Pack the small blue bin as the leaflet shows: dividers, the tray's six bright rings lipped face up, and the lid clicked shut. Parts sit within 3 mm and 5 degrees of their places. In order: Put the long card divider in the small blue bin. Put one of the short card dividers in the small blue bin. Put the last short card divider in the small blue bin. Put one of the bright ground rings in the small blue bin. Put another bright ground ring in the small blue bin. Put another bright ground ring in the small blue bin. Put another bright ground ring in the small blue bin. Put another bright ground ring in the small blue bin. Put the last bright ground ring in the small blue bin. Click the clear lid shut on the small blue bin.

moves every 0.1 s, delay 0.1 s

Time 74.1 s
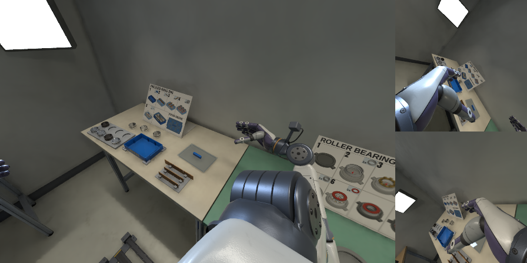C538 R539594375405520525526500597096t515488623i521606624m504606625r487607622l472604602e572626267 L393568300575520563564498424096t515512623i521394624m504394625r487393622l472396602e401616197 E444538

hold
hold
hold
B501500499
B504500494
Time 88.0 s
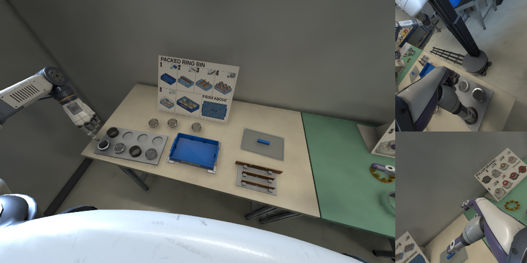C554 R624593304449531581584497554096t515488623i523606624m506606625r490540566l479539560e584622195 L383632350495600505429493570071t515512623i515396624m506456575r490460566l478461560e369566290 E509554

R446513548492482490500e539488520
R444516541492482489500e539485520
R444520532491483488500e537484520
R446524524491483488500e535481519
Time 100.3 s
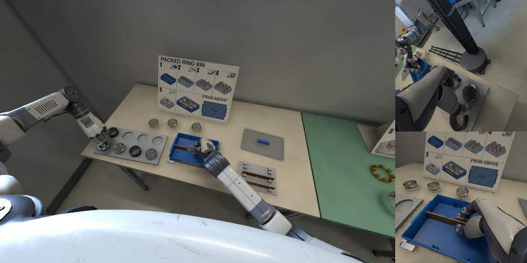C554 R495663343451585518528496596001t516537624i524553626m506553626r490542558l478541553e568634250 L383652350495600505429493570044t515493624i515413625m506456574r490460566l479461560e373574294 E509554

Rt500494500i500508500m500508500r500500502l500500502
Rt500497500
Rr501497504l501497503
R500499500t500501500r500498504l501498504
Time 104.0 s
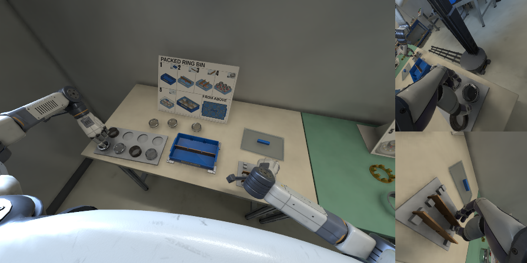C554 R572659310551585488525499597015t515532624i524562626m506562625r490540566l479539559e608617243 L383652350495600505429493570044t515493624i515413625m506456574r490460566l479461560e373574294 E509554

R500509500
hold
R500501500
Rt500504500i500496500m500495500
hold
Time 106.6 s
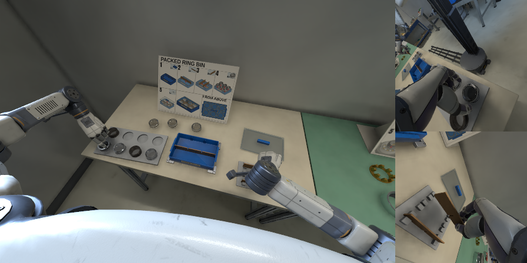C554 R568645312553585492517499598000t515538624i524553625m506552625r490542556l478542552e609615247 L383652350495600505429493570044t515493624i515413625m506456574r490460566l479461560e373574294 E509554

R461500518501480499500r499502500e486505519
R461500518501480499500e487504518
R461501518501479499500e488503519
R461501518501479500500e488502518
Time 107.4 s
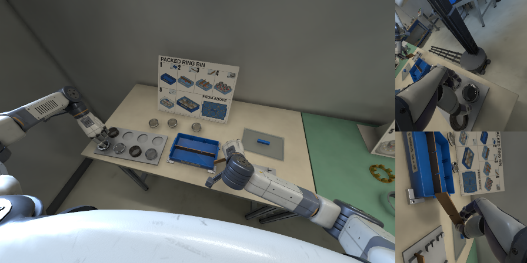C554 R536645328551583524462497592000t516539624i524553625m506552625r490543556l478542551e598618263 L383652350495600505429493570044t515493624i515413625m506456574r490460566l479461560e373574294 E509554

R463501518501480500500
R462501519501480500500
R462501519501480499500
R463501519501479499500e491492523
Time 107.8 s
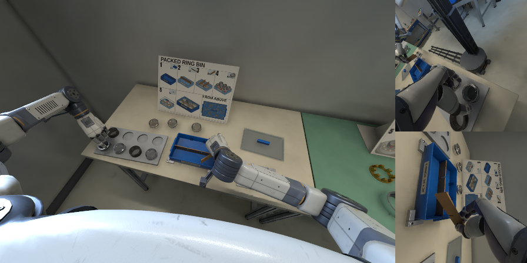C554 R520645336543582538437497578000t516539624i524553625m506552625r490543556l478542551e593617271 L383652350495600505429493570044t515493624i515413625m506456574r490460566l479461560e373574294 E509554

R462501518500479500500e491490524
R464500518500480500500
R463500519501480500500 L500500500
R463500519501479500500
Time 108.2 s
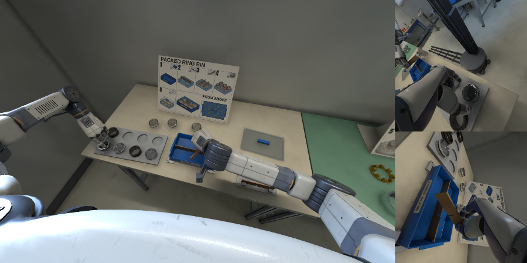C555 R505645344532581549418498557000t516539624i524553625m506552625r490543556l478542551e588614280 L383652350495600505429493570044t515493624i515413625m506456574r490460566l479461560e373574294 E509554

R463501519501479500500
R468504517500482500500
R476510513500487500500
R485511508500491500500
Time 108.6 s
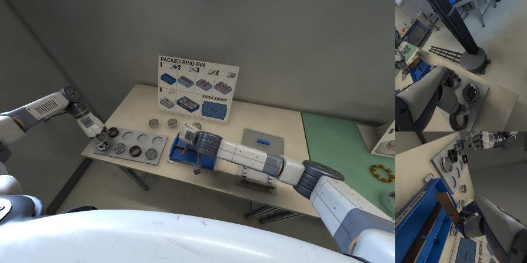C555 R490646351519580557406498533000t516539624i524553625m506552625r490543556l478542551e583609289 L383652350495600505429493570044t515493624i515413625m506456574r490460566l479461560e373574294 E509554

R493507504
hold
R500501499
hold
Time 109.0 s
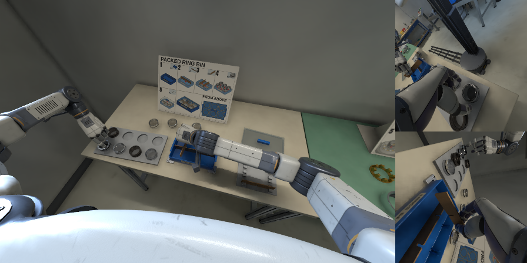C554 R487649353515580558404498528000t516539624i524553625m506552625r490543556l478542551e580608291 L383652350495600505429493570044t515493624i515413625m506456574r490460566l479461560e373574294 E509554

hold
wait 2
R501500500501497500500
R502501501501492499500
R503502501501491499500
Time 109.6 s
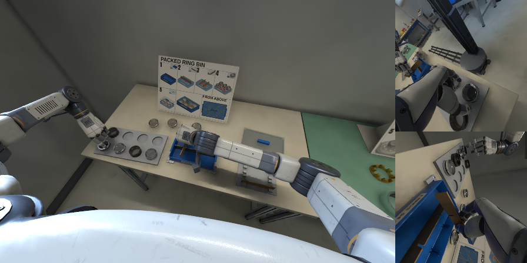C554 R487649353514580558404498527000t516539624i524553625m506552625r490543556l478542551e581608291 L383652350495600505429493570044t515493624i515413625m506456574r490460566l479461560e373574294 E509554

R502504501
R500506500500498500500
R500507499
R500506499
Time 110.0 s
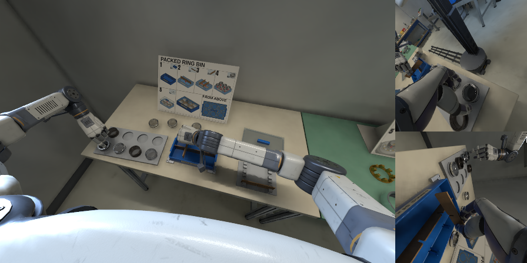C555 R488651353510579560402499519000t516539624i524553625m506552625r490543556l478542551e583606291 L383652350495600505429493570044t515493624i515413625m506456574r490460566l479461560e373574294 E509554

R500504498
R499502498
R499503499498500500500
R500504501496500501500
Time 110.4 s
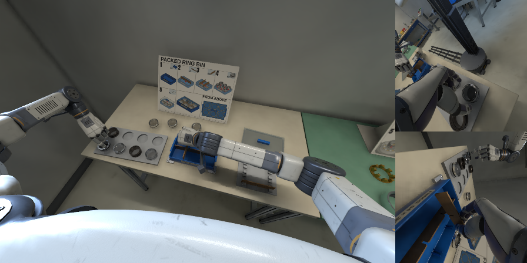C554 R488652352510579560402499518000t516539624i524553625m506552625r490543556l478542551e583607291 L383652350495600505429493570044t515493624i515413625m506456574r490460566l479461560e373574294 E509554

R500505501496500501500
R500506501497500501500
R500506501
R501506501498500500500
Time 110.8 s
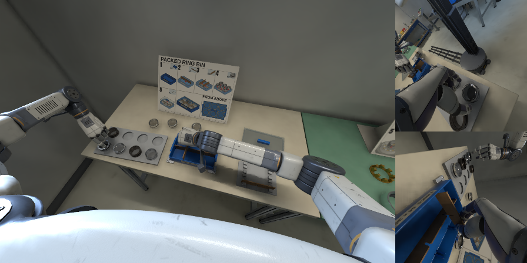C555 R488655353509582556402499519000t516539624i524553625m506552625r490543556l478542551e583607291 L383652350495600505429493570044t515493624i515413625m506456574r490460566l479461560e373574294 E509554

R500506501498500500500
R500506501
R500506501499500501500
R501506500
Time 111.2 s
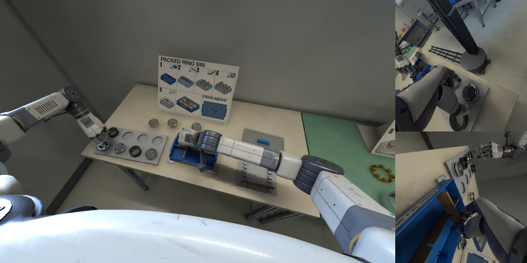C554 R488657353509583554402499519000t516539624i524553625m506552625r490543556l478542551e582607292 L383652350495600505429493570044t515493624i515413625m506456574r490460566l479461560e373574294 E509554

R501505500
R500506500
R500506500
R500506500
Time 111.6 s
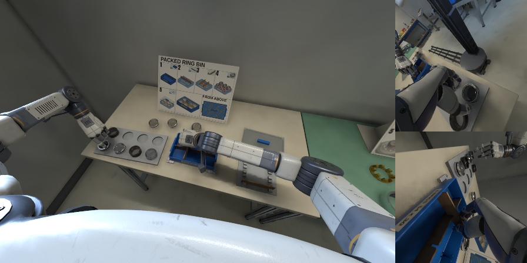C554 R488659353508584554402498519000t516539624i524553625m506552625r490543556l478542551e582608291 L383652350495600505429493570044t515493624i515413625m506456574r490460566l479461560e373574294 E509554

R500506500
R500506500
R500506500
R500505500
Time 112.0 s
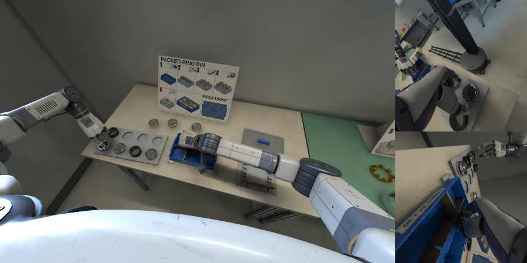C554 R488662353508584554402498518000t516539624i524553625m506552625r490543556l478542551e581608290 L383652350495600505429493570044t515493624i515413625m506456574r490460566l479461560e373574294 E509554

R500504500
hold
hold
hold
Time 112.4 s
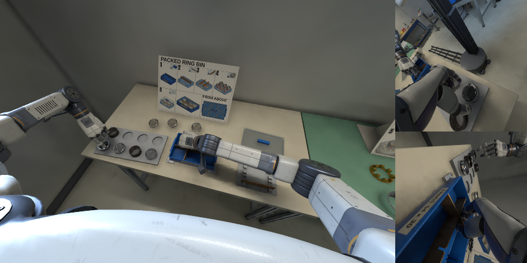C554 R488663353508584554402498518000t515538624i524553625m506552625r490543556l478542551e581609290 L383652350495600505429493570044t515493624i515413625m506456574r490460566l479461560e373574294 E509554

Rt501504499i500498500m500497499
Rt501500500i500499500m500499500
Rt500498500i500502500m500502500
Rt500496500i500505500m500505500
Rt500494500i500508500m500510500r500499502l500499501
Rm500508500r500498506l501498505
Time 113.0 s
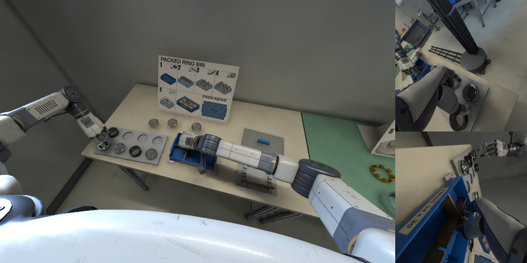C554 R488663353509584554402498519005t515535624i524556625m507555625r490543556l478542551e581609290 L383652350495600505429493570044t515493624i515413625m506456574r490460566l479461560e373574294 E509554

Rt500498500m500504500r500499504l500499503
Rr500497504l501499505
R500493500r500499504l501499504e502494505
R500483500r500498503
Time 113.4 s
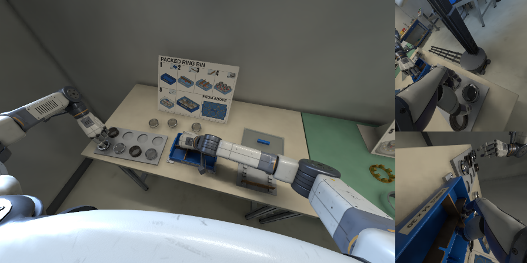C554 R488663353509584554402498519014t515532624i524561625m507561625r490540562l478540556e581609290 L383652350495600505429493570044t515493624i515413625m506456574r490460566l479461560e373574294 E509554

R502472499500501500500r500500502l500500502
R506464496500504500500r500500502l500500501
R514468491500509500500t500497500i500503500m500503500
R523482485499514500500
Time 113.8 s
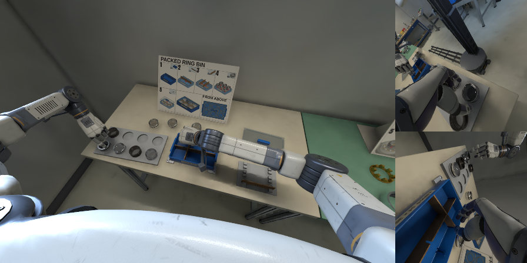C555 R489651352510584554402498522014t515532624i524561625m507561625r490540565l478539559e584605292 L383652350495600505429493570044t515493624i515413625m506456574r490460566l479461560e373574294 E509554

R530495480499518500500
R533499478500520499500
R532500478500520499500
R532501478500520500500
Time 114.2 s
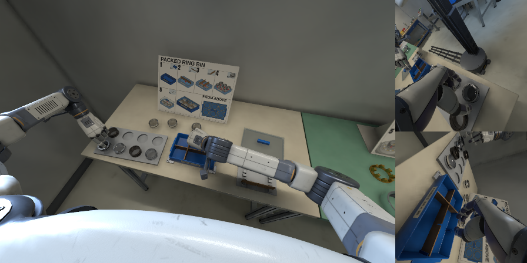C554 R502649344523584549411498545020t515529624i524564625m507564625r490540566l478539559e590610284 L383652350495600505429493570044t515493624i515413625m506456574r490460566l479461560e373574294 E509554

R533501479500520500500e511510477
R532501479500520499500e510508479
R532500480499520499500
R533500479499520500500
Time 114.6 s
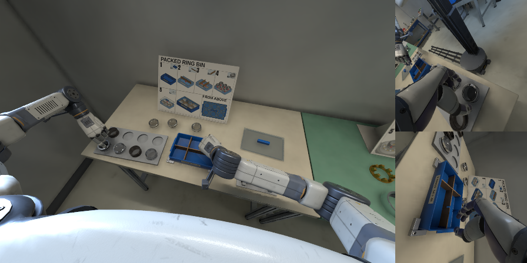C554 R516649335535584540427498568020t515529624i524564625m507564625r490540566l478539559e594614274 L383652350495600505429493570044t515493624i515413625m506456574r490460566l479461560e373574294 E509554

R533500479500520500500
R533501479500519499500
R533500480500520499500
R533500480499520499500e508503483
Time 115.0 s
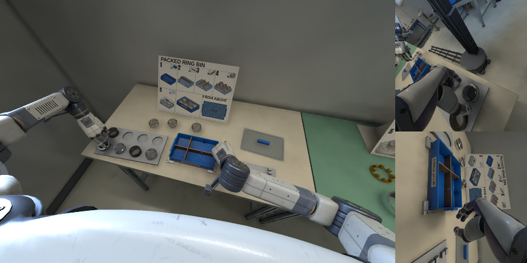C554 R530649326545585529448498585020t515529624i524564625m507564625r490540566l478539559e598617265 L383652350495600505429493570044t515493624i515413625m506456574r490460566l479461560e373574294 E509554

R532500480499519499500e508502484
R533500479499520499500e508501483
R533501479500520500500e508501481
R533501480500520500500
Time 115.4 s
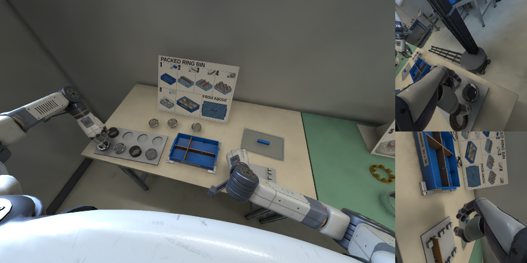C555 R543649317551585515474499596020t515529624i524564625m507564625r490540566l478539559e602618257 L383652350495600505429493570044t515493624i515413625m506456574r490460566l479461560e373574294 E509554

R534500480499520499500
R534500479499520499500
R533500480499519499500
R533500480500519499500
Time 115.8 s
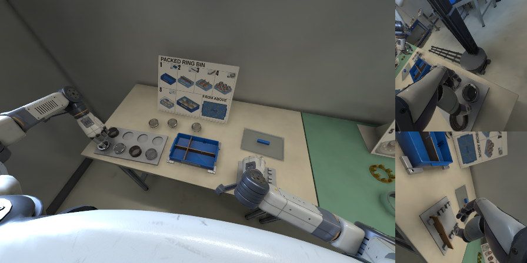C555 R557649308553585500501499600020t515529624i524564625m507564625r490540566l478539559e606618249 L383652350495600505429493570044t515493624i515413625m506456574r490460566l479461560e373574294 E509554

R530502482500517500500e511494485
R524506486500514500500e509494488
R516507491499509499500
R507506496
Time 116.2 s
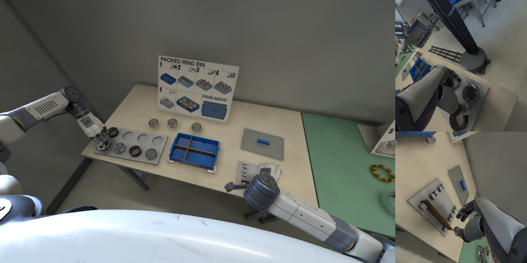C554 R568650301552585488523500597020t515529624i524564625m507564625r490540566l478539559e610615243 L383652350495600505429493570044t515493624i515413625m506456574r490460566l479461560e373574294 E509554

hold
R499501500500500500500
R500500500
hold
hold
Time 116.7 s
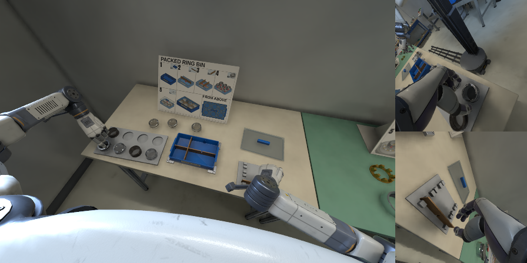C554 R569651300552585487525500597020t515529624i524564625m507564625r490540566l478539559e610615241 L383652350495600505429493570044t515493624i515413625m506456574r490460566l479461560e373574294 E509554

hold
R500508500t500502500i500498500m500498500
R501516499501500500500t500507499i499496499m500496499r500500498l501500498
R502521499t500502500i500499500m500498500r501500500l501500500
R501520500t500499500m500501500r500500501l500500501
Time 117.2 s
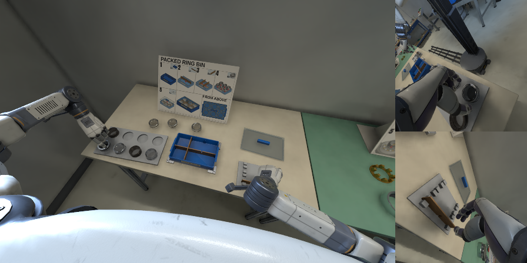C555 R569654300552585487525500597016t515531624i524562625m507562625r490540566l479539559e610616240 L383652350495600505429493570044t515493624i515413625m506456574r490460566l479461560e373574294 E509554

R500518500
R500515500m500501500
R500510500
hold
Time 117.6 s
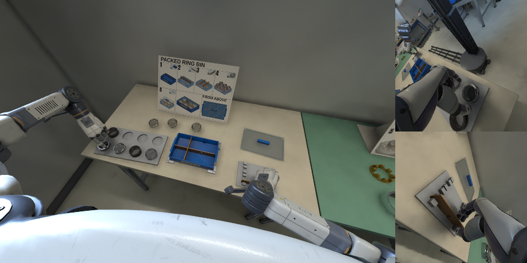C554 R570661300552585487525499597017t515531624i524563625m507563625r490540566l478539560e609616238 L383652350495600505429493570044t515493624i515413625m506456574r490460566l479461560e373574294 E509554

hold
Rt500504500i500495500m500495500
hold
Ri500495500m500495500
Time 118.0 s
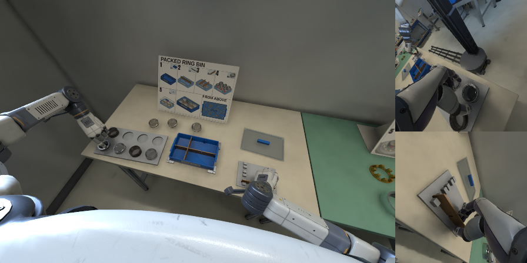C554 R570662300552585487525499597013t515532624i524560626m507561625r490540566l478539560e609616238 L383652350495600505429493570044t515493624i515413625m506456574r490460566l479461560e373574294 E509554

Rt500503501i500494500m500495500
Rt500503501i500495500m500495500
Rt500504500i500494500m500495500
Rt500506500m500495500
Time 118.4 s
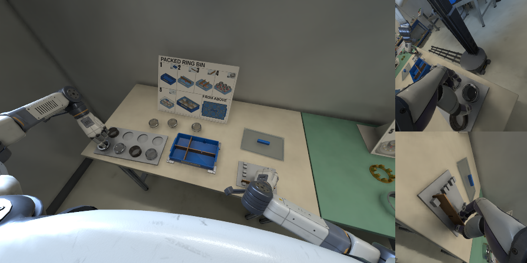C554 R570662300552585487525499597003t515536625i524554626m507554625r490540566l478539560e609616238 L383652350495600505429493570044t515493624i515413625m506456574r490460566l479461560e373574294 E509554

Rt500506500
Rt500504499i499497499m499498499r500500499l501500499
Rt500508496i498495498m499497497r500500497l501500498
Rt501509496m499496497l501500497
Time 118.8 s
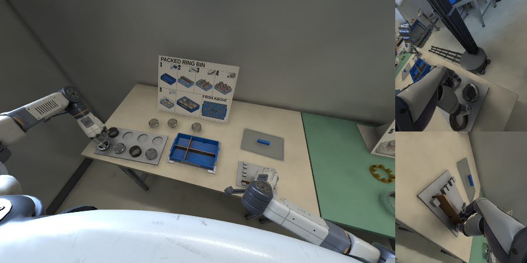C554 R570662300552585487525499597000t515538625i524552626m506553626r490540566l479539559e609616238 L383652350495600505429493570044t515493624i515413625m506456574r490460566l479461560e373574294 E509554

Rt501511497i499493498m500494498r500500497
Rr500500497l501500497
Rr500500497
hold
